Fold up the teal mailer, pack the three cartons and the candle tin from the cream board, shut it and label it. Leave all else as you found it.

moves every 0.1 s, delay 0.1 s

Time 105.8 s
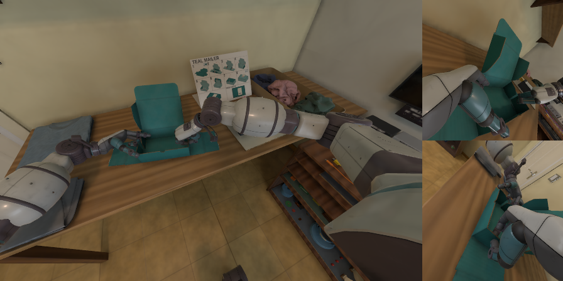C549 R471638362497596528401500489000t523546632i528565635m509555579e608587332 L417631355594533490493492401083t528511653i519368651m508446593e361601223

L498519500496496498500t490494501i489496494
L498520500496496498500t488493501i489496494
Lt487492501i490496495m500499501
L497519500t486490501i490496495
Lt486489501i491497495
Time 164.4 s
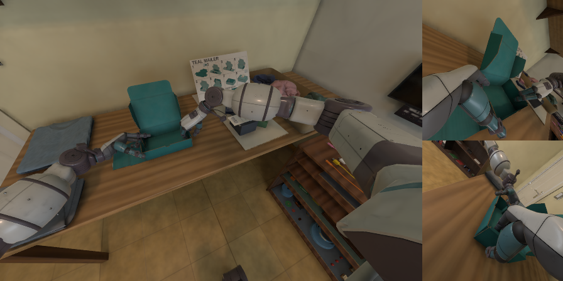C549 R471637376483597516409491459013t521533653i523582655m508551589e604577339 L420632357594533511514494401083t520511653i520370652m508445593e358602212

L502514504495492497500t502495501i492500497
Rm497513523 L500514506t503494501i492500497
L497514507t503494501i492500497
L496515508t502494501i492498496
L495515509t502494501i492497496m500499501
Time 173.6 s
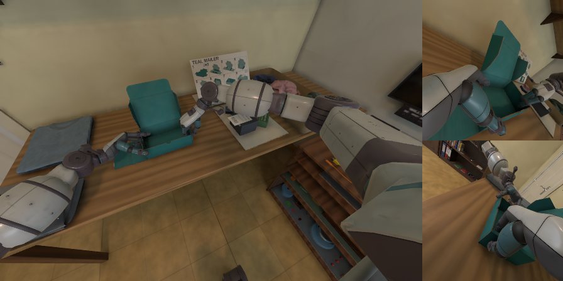C549 R472638377492600503410494457000t522548651i525571653m509557575e597577343 L420632359592533519521496402077t521505654i521370652m509445593e358602213

R498533500500500494500 Li489497495
Lt501500500i489497495
R499532501498499496500 Li489497495
Li489497495
Li489497495
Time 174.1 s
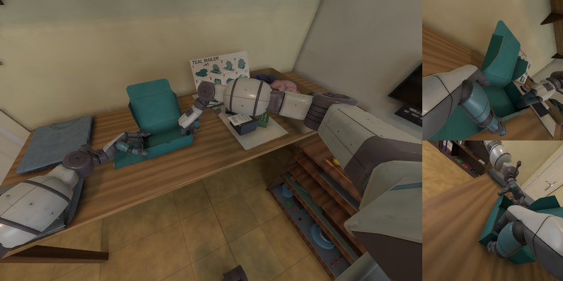C549 R472638377498600505410500457000t521547652i525570652m509556574e595575344 L420632359592533519521496402077t522506654i521370652m508446592e358602212

Li489497495m500501500
R499532501498500497500 Li489497495
R499533501499500496500 Li489497495
R499535501499500495500 Li489497495
R499535501499499495500 Li489497495
R499536501498499495500 Li489497495
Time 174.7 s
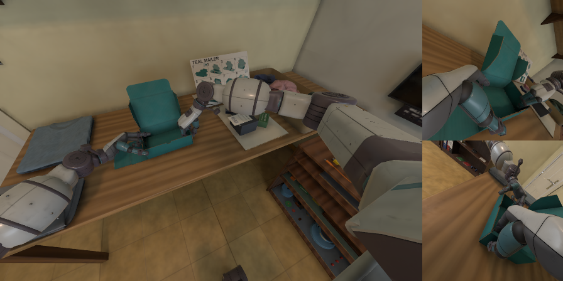C549 R472639377501600507409503458000t521547652i525570652m509556574e594575345 L420632359592533519521495402077t522506654i521370652m509446593e358602213

R498505505499500501500 L498505505499500500500t499501500i489497495
Li489497495
L498505504498499498500t499501500i490497496m499499500
R499506501499500499500 Li493496496
Li494495495
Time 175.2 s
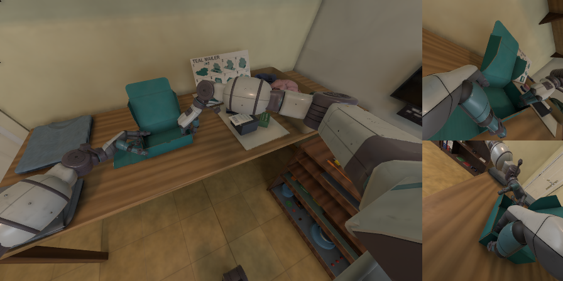C550 R472638376499600507409502458000t521547652i525570653m509557577e596574342 L421632359592535518520498402079t521509653i517372652m508447592e359601211

Lt500498500i495495496m500499501
R500508500 L499508500i496495496
R500511500498500500500 L499511500t501497500i497495496
R500515500 L499514500i497495496m500499502
R500518500497500500500 L499516500i497495496
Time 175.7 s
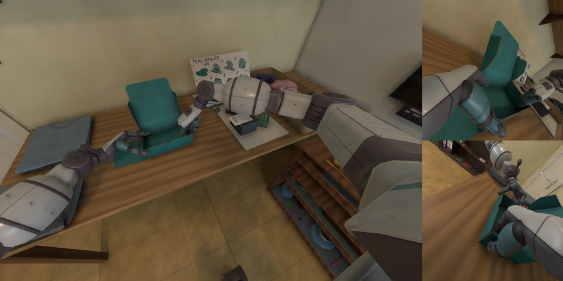C549 R471638377499600506409501458000t521546652i525569652m509557576e595575343 L420632359592534519521498402079t522507653i519370652m508446592e359602212

R500522500497499500500 L499517500t500498501i497496496
R501526500496499500500 Lm500499501
R501528500496499500500t502517494i502488495m500499502
Rt500503499i500498499m500500501 Li493496497
R501528500t500501500i500501500 Lt499500500i492498499
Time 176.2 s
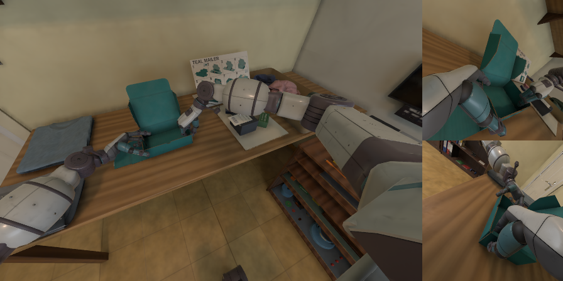C549 R471639378497600504410499457000t521545652i525568652m509557575e594576344 L421634359592535519521500402078t522506654i523371651m508445594e360604212

Rt500501500 Li491499500m501500499
Rt501503499i500503501m500500502 Li491502500
Rt501503499m500501504 Li491504500
Rt501500499i499506501m500501505 Li491507501
Rt501495499i498510501m500499513 Li491506501m499500500
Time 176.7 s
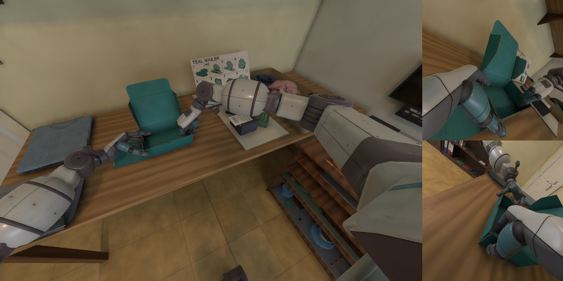C549 R470639377498600504410500457004t520539653i525571653m509556572e594577344 L421633360592535519521500402079t521508653i523371653m509445593e360604212

Rt501494499i498510501m500499515 Li491507501
Rt501494499i499506501m500499521 Li491509501
Rt500497500m500503523 Li491511501
Rt500500501i500501501m500502525 Lt500497500i491511501m500500501
Rm499504525 Li491509501
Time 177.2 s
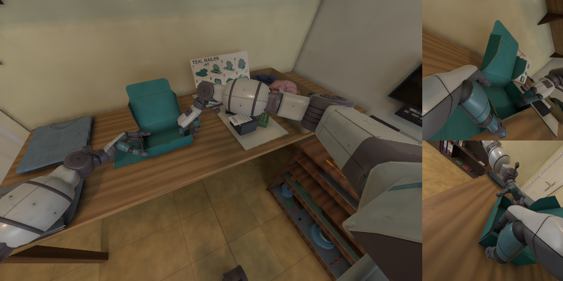C549 R471638377496600504410499457015t521533653i523582654m510554579e595577344 L420633360592535519521500402078t521509653i522376654m509446592e360604212

Rm498504524 Lt500496501
Rm498506524 Li491508501
Rm499507525
Rm499507525 Lt501496501i491509501
R499532500m499508525 Lm499499501
